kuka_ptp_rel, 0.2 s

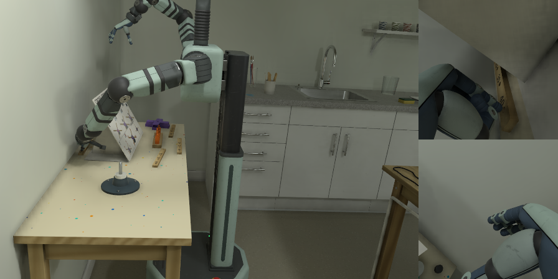R joints 170 57 50 110 80 -20 -43, 434 -321 465, 0 0 -100, 100 0 0, 81, tips 13 -10 103, 18 89 104, 3 90 105, -11 90 102. L joints 79 25 43 71 -24 -16 -113, 553 38 23, 34 -32 -88, -7 93 -37, 0, tips 17 -37 68, 14 -40 105, 5 -37 63, -8 -34 56. Torso joints 794. Base. Camera 148 1633 620, -9 -95 -31, -99 7 7

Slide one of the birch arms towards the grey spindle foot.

L: PTP_REL {A1 -0.84, A2 -0.37, A3 0.06, A4 -1.14, A5 -0.35, A6 -0.36, A7 0.01}
